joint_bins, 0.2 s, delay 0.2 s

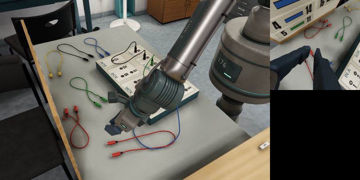R joints -22 58 80 -50 40 -71, 727 141 875, 37 -39 -84, -75 -67 -2, 16. Torso joints 234. Base. Camera 822 519 1402, -28 -66 -70, -93 37 3

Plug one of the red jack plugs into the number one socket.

128 131 143 55 126 174 45 128 128 128 128
